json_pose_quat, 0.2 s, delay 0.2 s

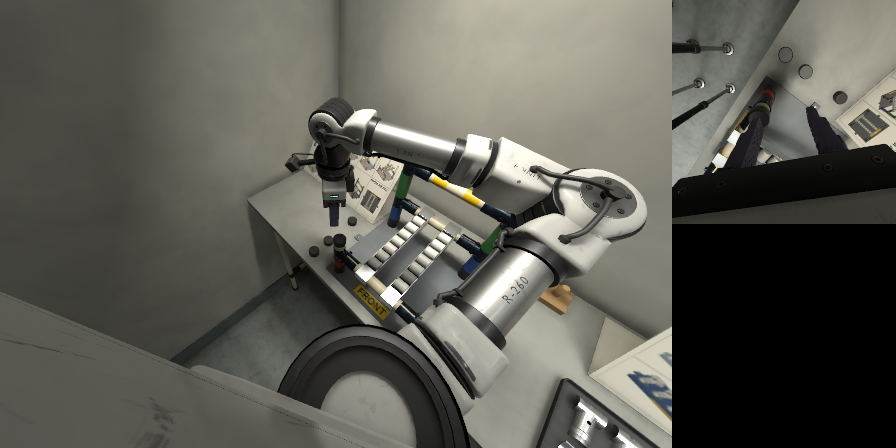R 602 139 211, 0 0 -100, 94 35 0, 54. Base. Camera 243 23 620, 61 19 -77, 29 -96 0
{"arm": {"position": [0.602, 0.139, 0.211], "rotation": [0.000, -0.570, -0.821, 0.001], "gripper": 0.054}, "base": [0.000, 0.000, 0.000]}

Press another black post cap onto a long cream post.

{"arm": {"position": [0.635, 0.163, 0.152], "rotation": [-0.001, -0.505, -0.863, 0.001]}}
